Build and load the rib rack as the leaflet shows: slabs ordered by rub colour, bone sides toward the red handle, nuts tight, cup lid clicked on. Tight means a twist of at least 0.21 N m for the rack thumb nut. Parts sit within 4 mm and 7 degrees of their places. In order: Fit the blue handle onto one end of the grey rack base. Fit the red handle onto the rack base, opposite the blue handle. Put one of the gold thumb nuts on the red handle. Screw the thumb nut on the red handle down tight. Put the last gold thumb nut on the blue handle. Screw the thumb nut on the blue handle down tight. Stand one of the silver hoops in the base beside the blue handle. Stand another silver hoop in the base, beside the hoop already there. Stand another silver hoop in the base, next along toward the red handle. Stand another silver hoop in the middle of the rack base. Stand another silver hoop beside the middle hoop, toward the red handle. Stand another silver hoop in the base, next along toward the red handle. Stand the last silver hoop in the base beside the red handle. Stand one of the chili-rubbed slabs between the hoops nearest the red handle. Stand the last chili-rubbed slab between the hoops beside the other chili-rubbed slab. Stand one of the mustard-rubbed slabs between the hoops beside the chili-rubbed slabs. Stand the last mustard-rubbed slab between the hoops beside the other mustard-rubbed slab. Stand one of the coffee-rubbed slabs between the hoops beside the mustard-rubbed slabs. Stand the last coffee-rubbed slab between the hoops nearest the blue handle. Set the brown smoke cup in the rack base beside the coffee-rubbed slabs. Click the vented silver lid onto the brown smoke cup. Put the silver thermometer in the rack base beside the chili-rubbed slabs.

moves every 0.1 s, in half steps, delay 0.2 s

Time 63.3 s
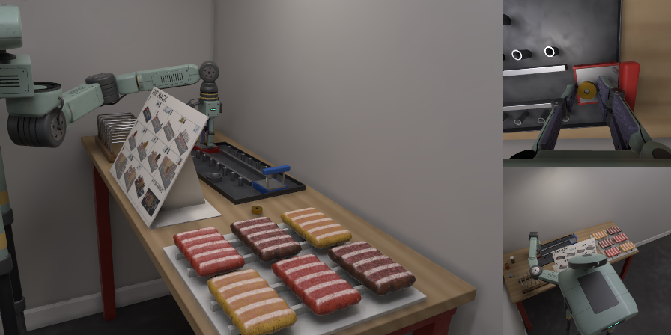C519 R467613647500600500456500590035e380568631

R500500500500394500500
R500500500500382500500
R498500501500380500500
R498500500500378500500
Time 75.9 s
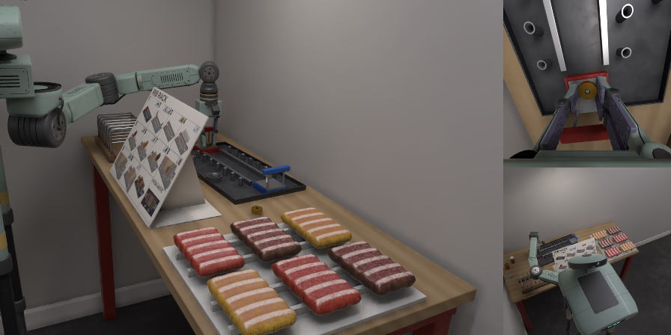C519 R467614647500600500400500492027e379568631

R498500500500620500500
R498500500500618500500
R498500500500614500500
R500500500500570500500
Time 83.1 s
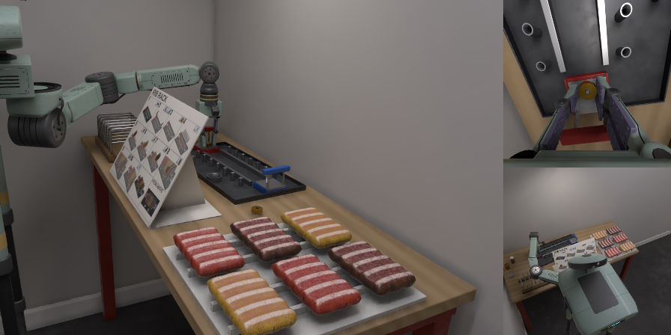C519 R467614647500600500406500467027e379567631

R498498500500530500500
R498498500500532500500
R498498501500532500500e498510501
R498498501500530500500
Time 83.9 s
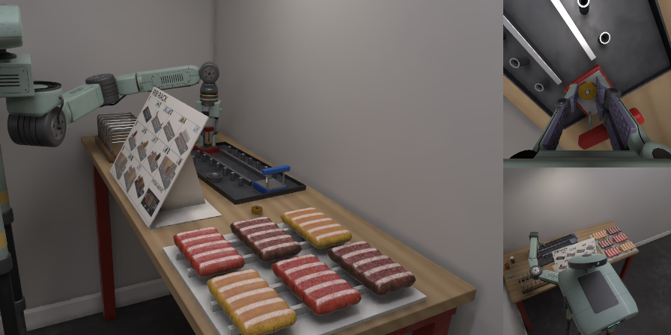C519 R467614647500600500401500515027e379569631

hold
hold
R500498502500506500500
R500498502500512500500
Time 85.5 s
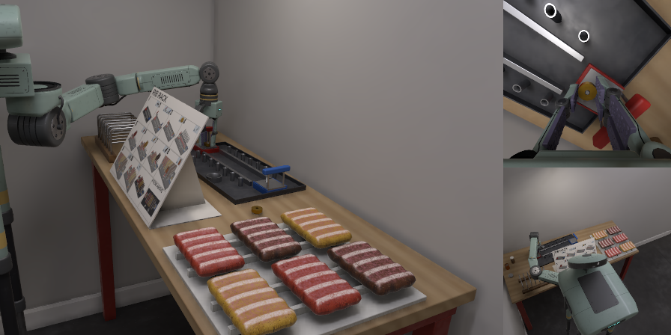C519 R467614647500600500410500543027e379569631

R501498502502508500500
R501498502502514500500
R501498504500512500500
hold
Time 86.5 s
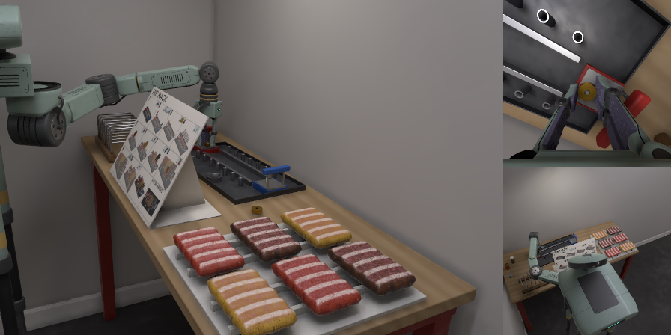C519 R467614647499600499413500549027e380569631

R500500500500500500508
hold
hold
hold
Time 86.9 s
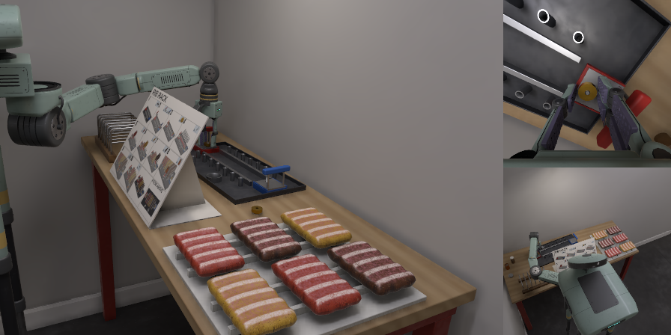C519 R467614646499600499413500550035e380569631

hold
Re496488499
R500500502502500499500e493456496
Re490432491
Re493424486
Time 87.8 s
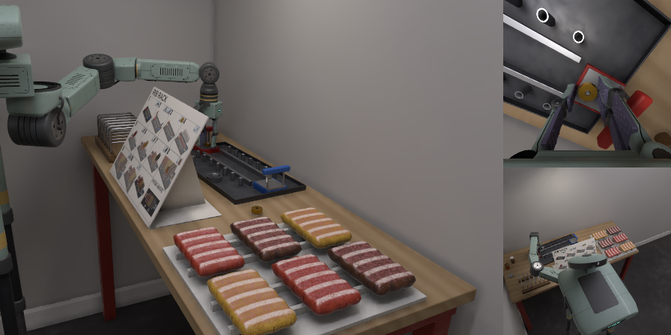C519 R467614646500600500413500550035e379550627

Re516432467
Re519438465
Re521446466
hold
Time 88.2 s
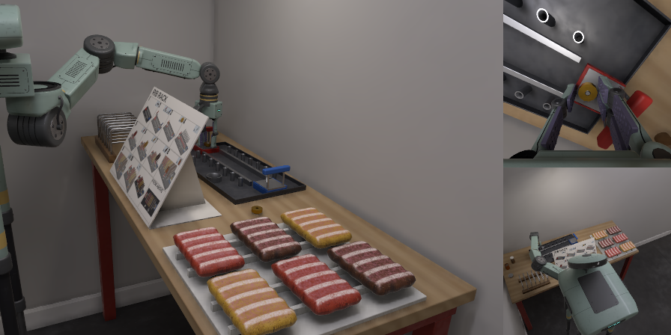C519 R467614646500600500413500550035e382536621

hold
hold
R500490502
R500464502
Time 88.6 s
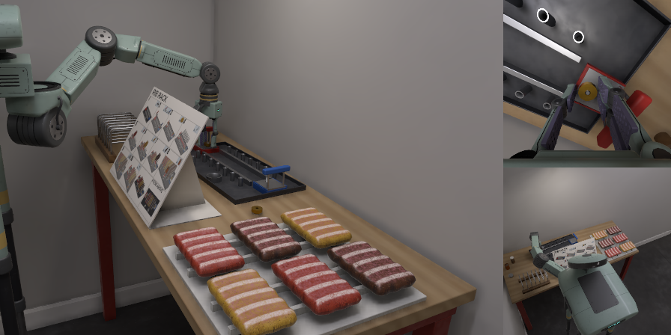C519 R467614646500600500413500550035e383533618

R500438500498500500500
R500420498
R511416490
R533420475500500502500
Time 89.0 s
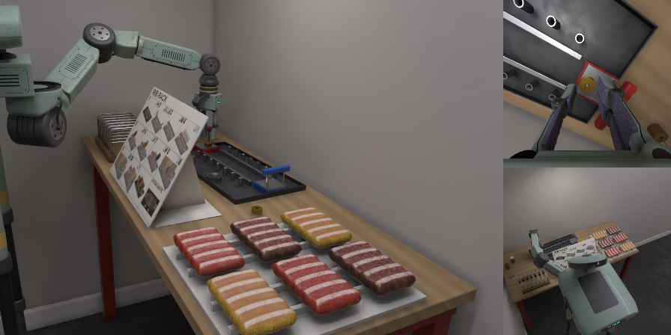C519 R467600646500600500413500550035e382529617

R556434458
R576464441
R583496432
R581516423
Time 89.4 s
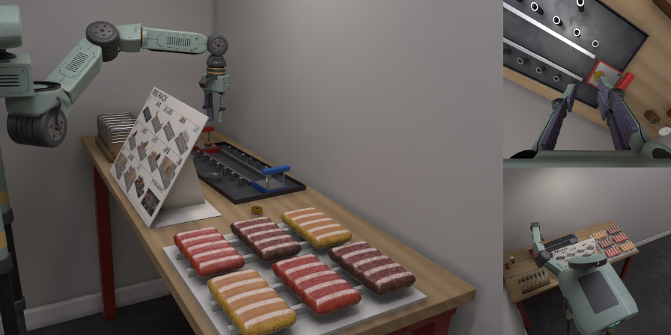C519 R477589639500600499413500550035e391529614

R570522416
R556522407
R539522398
R519522396
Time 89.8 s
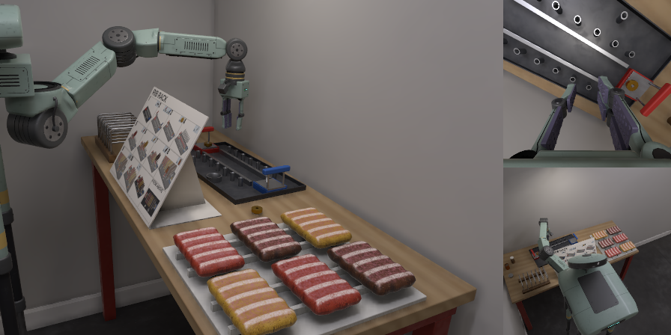C519 R492593621499600499413499550035e403532609

R506522392
R499520388
R496524400
R494534424
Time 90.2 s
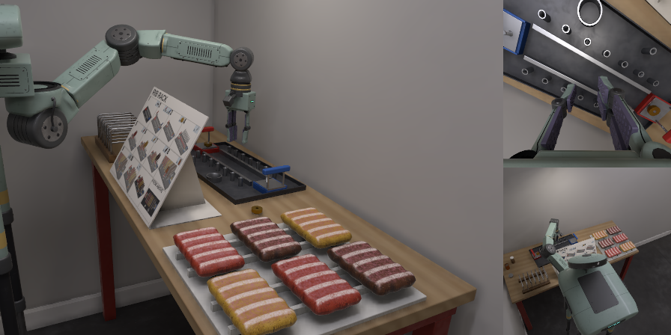C519 R495598598499600500413500550035e405529606

R495538452
R499524479
hold
hold
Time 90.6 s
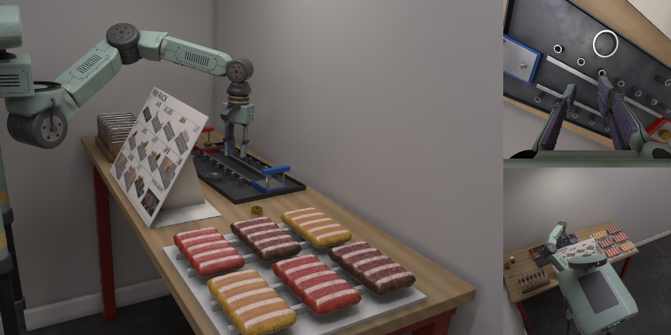C519 R494604586499600500413500550035e407529605

hold
B500499500
B498495500
B495487500
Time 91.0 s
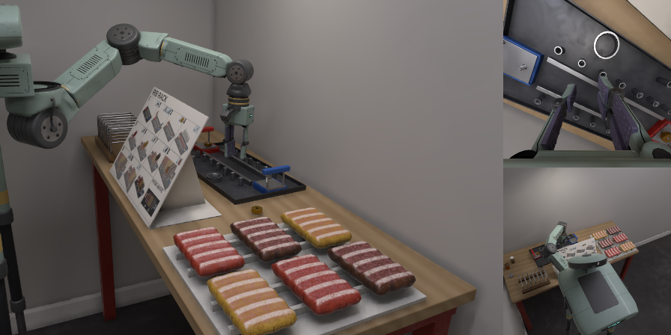C519 R494604587499600499413500550035e407529605

B493479500
B491472500
B489466500
B487463500
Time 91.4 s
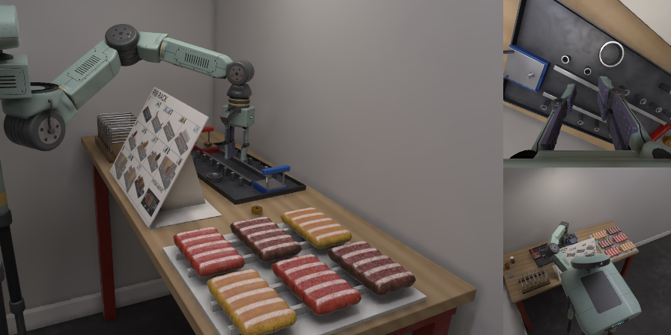C519 R495604578499600499413500550035e408529597

B486461500
B487461500
B488463500
B489467500
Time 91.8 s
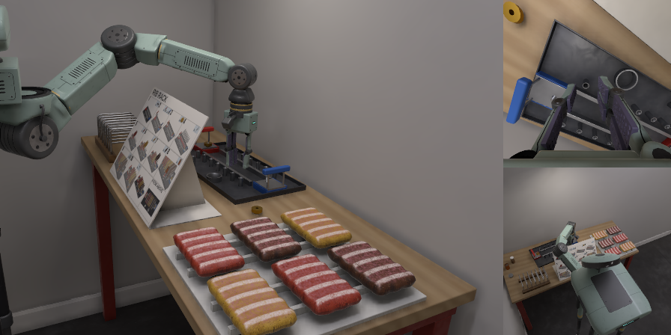C519 R497604559499600499413500550035e409529580

B490473500
B492479500
B495486500
hold
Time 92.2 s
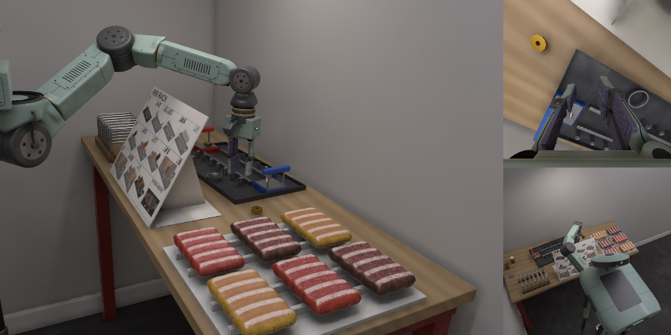C519 R498604548499600500413500550035e411529567

R500502502
hold
hold
hold
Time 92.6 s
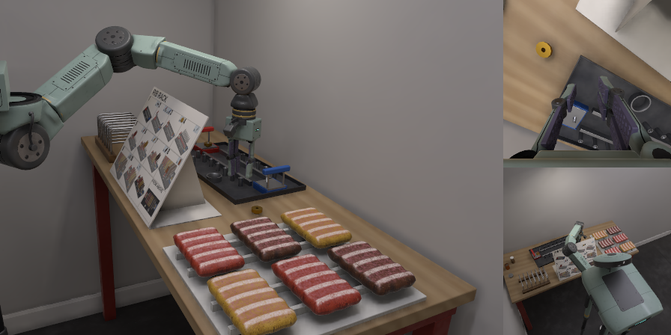C519 R498604547499600499413500550035e411529566

R501502496500498500503
R512510478500488500500
R521520456500476500504
R528526443500468500500
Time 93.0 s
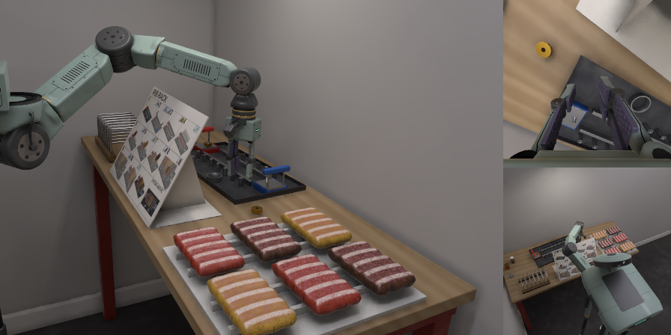C519 R500606544499600499410500544039e412529565

R529528441500466500503
R529528441500464498500
R527528441502466499500
R526526445502468500500
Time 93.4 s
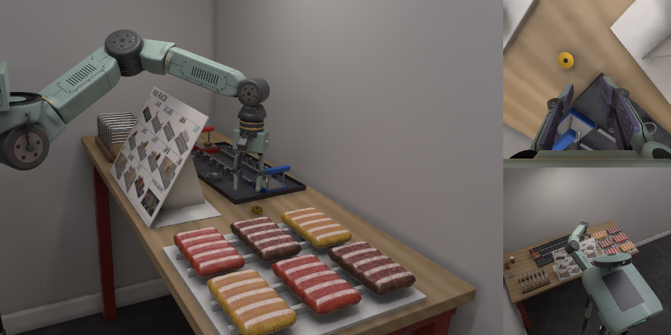C519 R506612531500600500402500520044e421531560

R524522452500472500500
R513512470500482498500
R505504489500494498503
hold
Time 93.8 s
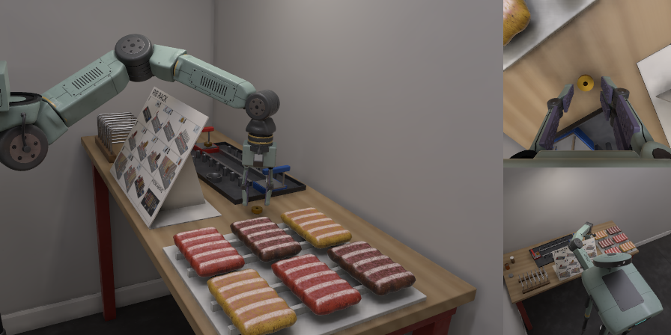C519 R510616523500600501400500504044e427533554

hold
hold
hold
R500510502
R500530502
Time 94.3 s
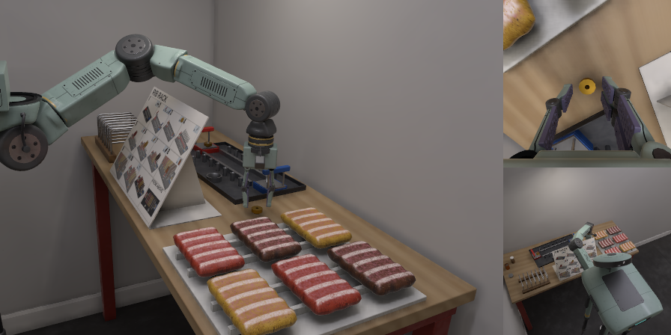C519 R510615523500600500400500504047e427533554

R500536502500500500460
R500522500500500500460
R500504500500500500460
R500498500500500500460
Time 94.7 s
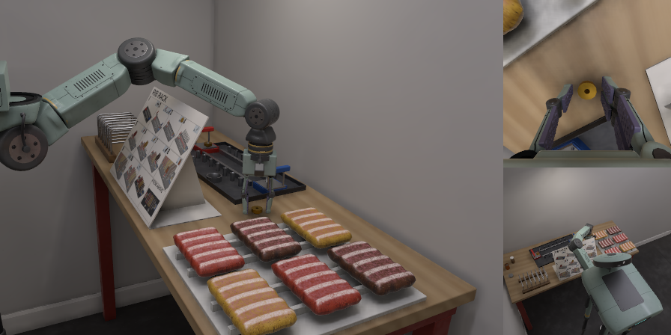C519 R510621523500600500400500504041e428535555

hold
hold
hold
hold
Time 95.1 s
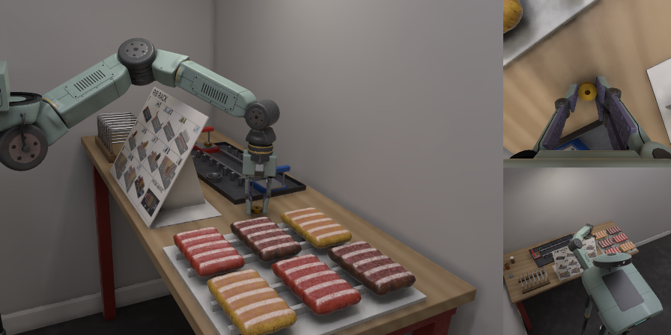C519 R510621523500600500400500504027e428535555

hold
hold
hold
hold
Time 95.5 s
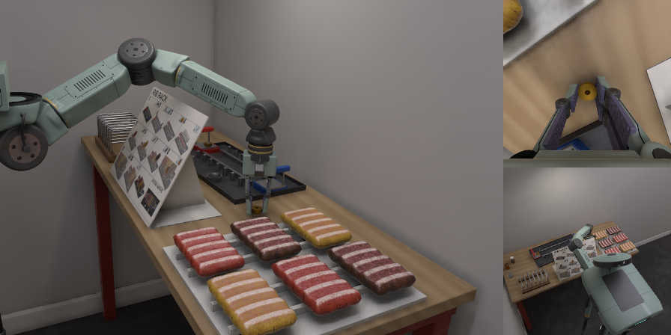C519 R510621523500600500400500504027e428535555

R500494500500494500500
R498482500500484500500
R495472503500472500500
R492474508500466500500
R489480512500462500500
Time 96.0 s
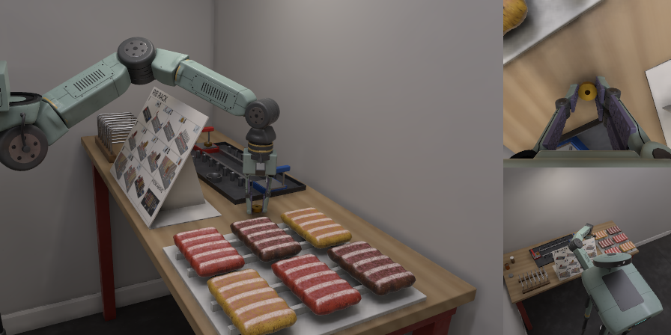C519 R509618523500600500400500496027e427533554

R487486511500460500500
R486490513500460500500
R484494515500460500500
R482496516500460502500
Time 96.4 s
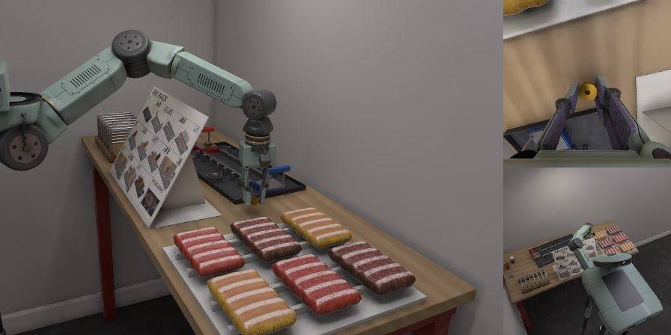C519 R507614526500600500405500468027e424530554

R482496516500460502500
R479496518500462500500
R479498519500460500500
R479498519500460500500
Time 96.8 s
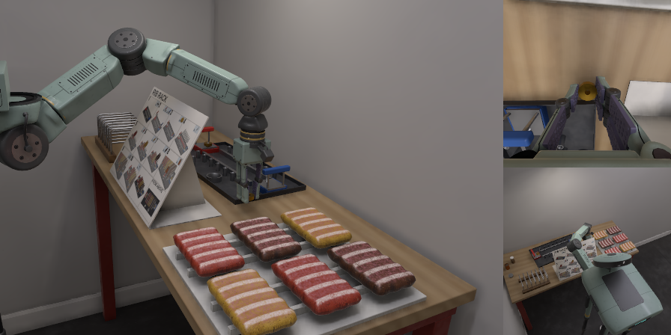C519 R503614529499600500419500442027e420529558

R479498519500462500500
R477498519500462500500
R476498521500460500500
R478498521500460500500
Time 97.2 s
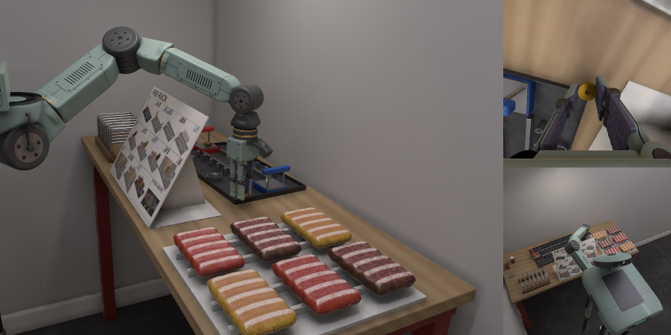C519 R498613534500600500441500419027e415529562

R479498519500460502500
R479498519500460502500
R481498520500460500500
R485496519500462500500
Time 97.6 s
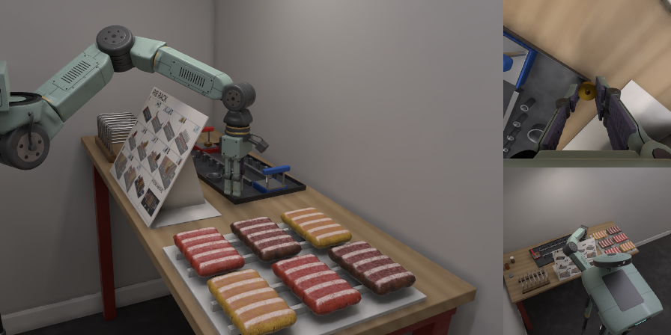C519 R493613538500600500468500405027e410529566

R487498519500462500500
R491498518500462500500
R493498521500460500500
R495498519500460500500
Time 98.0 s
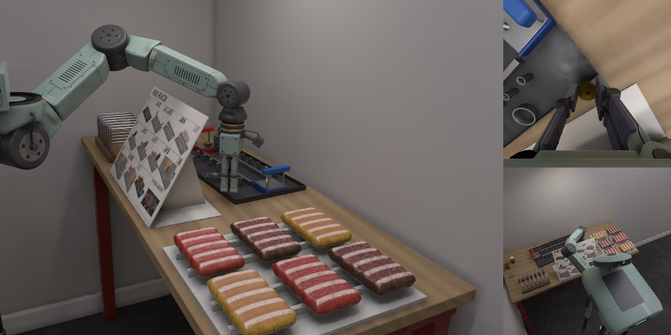C519 R491612542500600500492500400027e407528568

R499498520500460500500
R502496519500460500500
R503496519500460500500
R504498516500470500500
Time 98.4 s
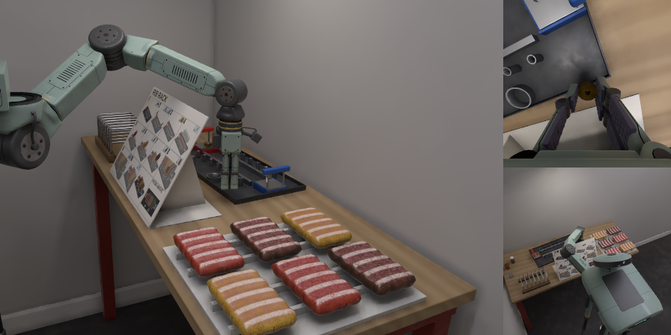C519 R490612546500600500522500402027e405529569

R504500509500486500500
hold
hold
hold
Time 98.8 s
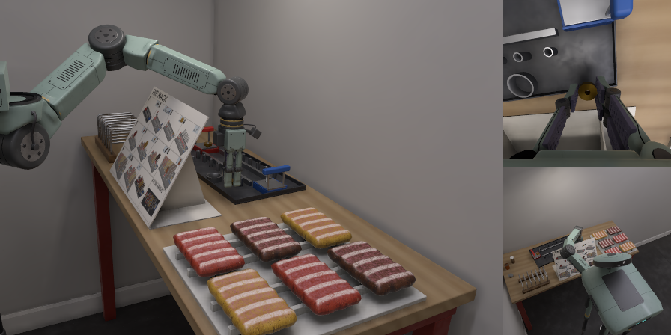C519 R491612549500600500539500408027e405529569

R501498502500492500500
R507498512500476500500
R510498517500464500500
R511498515500460500500
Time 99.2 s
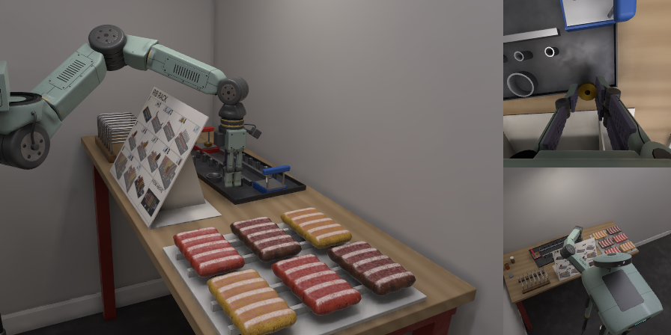C519 R491611550500600500546500411027e405529569

R510498511500460500500
R510498511500460500500
R510498511500460500500
R512498509500462500500
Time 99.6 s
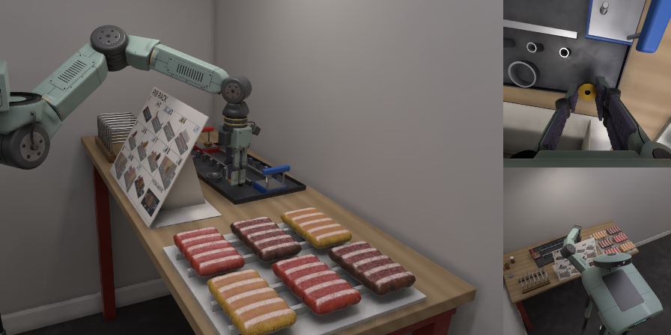C519 R493611552500600499570500429027e407529568

R512498509500460500500
R512498511502460500500
R514498512502460500500
R514498510500462500500
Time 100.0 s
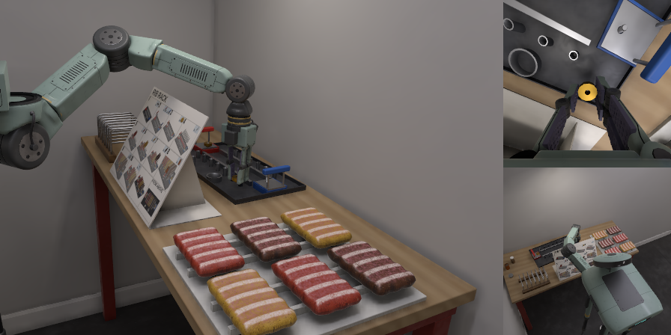C519 R496611555500600500588500452027e409529567

R516498510500462500500
R516498512500460500500
R518498511500460498500
R518498511500460498500
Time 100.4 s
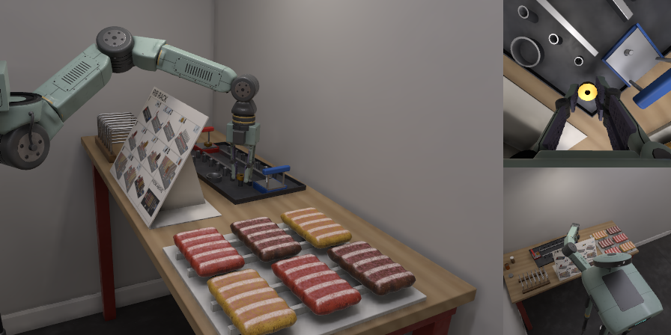C519 R499610557500600500598500479027e412530566

R518498511500460500500
R518498509500462500500
R520498509500462500500
R522498510500462500500
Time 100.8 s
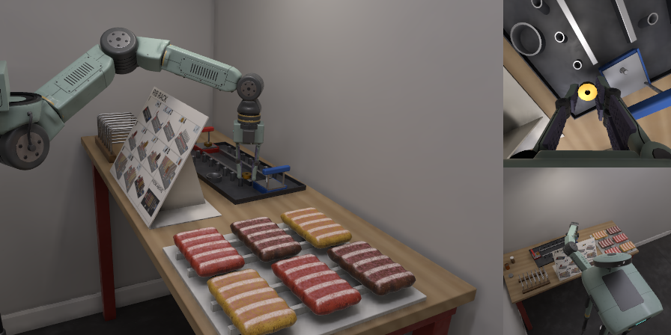C519 R504610559500600500599500512027e415530564

R522498512500460500500
R522498510500460500500
R522498512502462500500
R524498510502460500500
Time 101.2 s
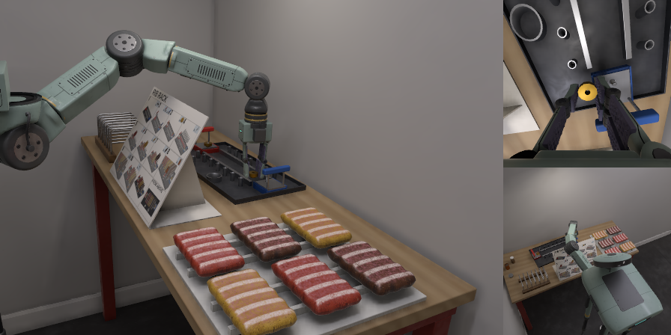C519 R508610561500600500593500537027e419532561

R524498510500460498500
R526498511500462498500
R526498511500460500500
R529498509500460500500
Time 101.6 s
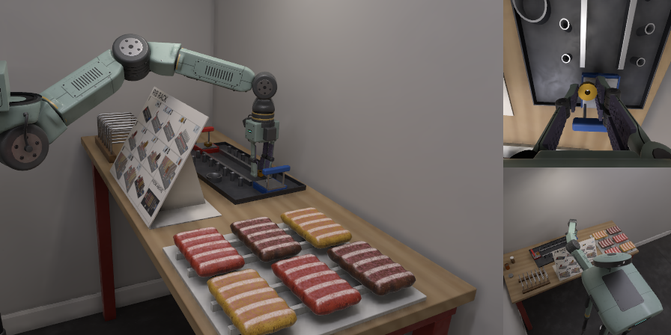C519 R513609564500600500578500562027e424534559

R521500507500470500500
R509498504
R501500502
hold
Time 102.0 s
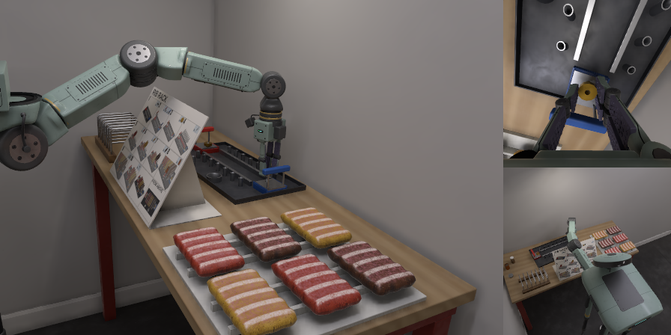C519 R517609565500600500564501577027e428537556

hold
R500502500
R500506502
R500510502500498500500
R500512502
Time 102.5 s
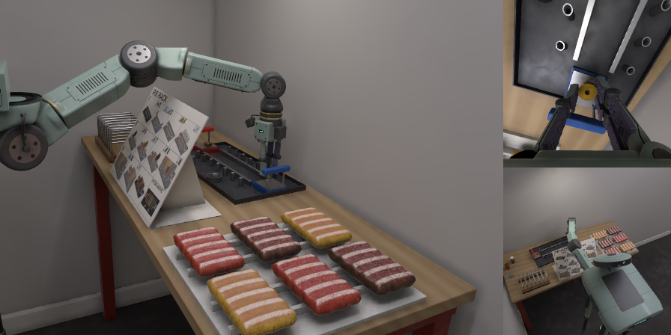C519 R517610565500600500564500577027e428537557

R500512500
R500512500
R500510500
R500508500
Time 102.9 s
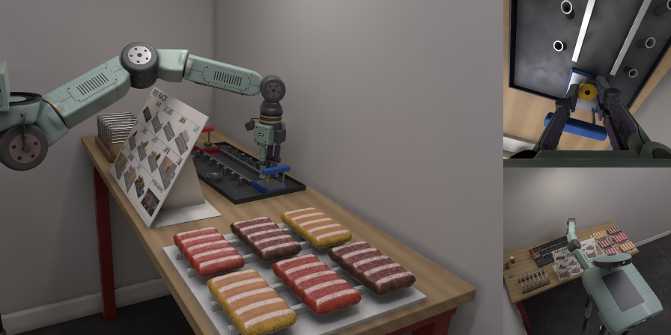C519 R517612565500600500563500578027e428538557

hold
hold
R500502500500504500500
R500502500500536500500
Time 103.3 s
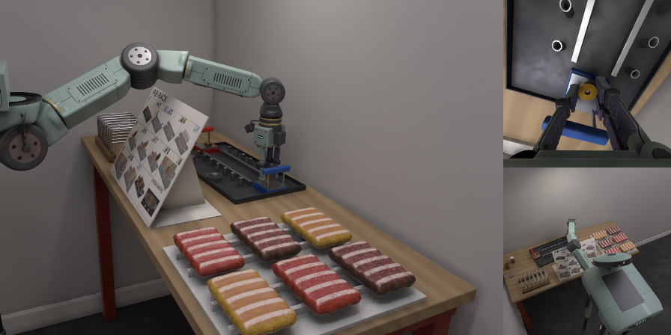C519 R517613565500600500563500578027e428539557

R500502500500572500500
R500502500500592500500
R500502500500594500500
R500502500500596500500
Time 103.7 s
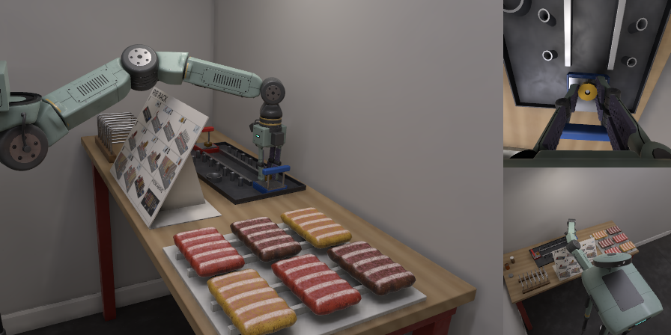C519 R517613565500600500593500536027e428540559

R500500500500594500500
R500500500500596500500
R500500500500594500500
R500500498500586500500
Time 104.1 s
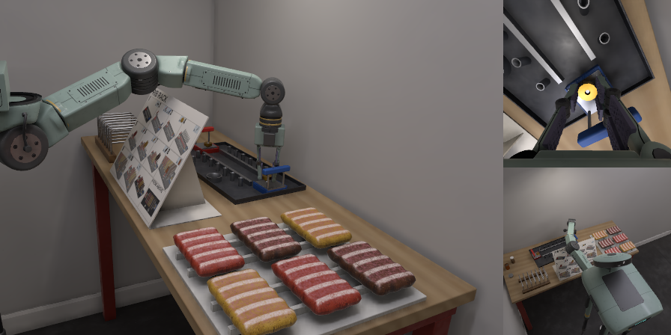C519 R517613566500600500597500476027e428543561

R499500498500554500500
hold
hold
R498500500498500500500
